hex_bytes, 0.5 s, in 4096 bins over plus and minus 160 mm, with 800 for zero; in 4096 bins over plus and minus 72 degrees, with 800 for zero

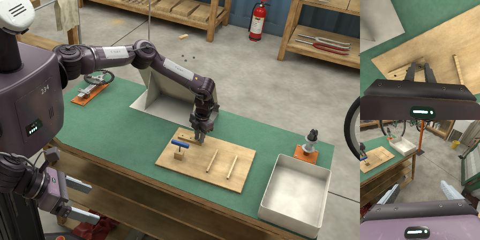R -167 732 602, 79 60 15, 33 -20 -92, 110. L 167 1114 1315, 0 100 0, 62 0 -79, 23. Base. Camera 1992, 4 61 79, 100 -7 0

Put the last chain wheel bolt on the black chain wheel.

8008008008008008000008048067F7800800800F09800800800
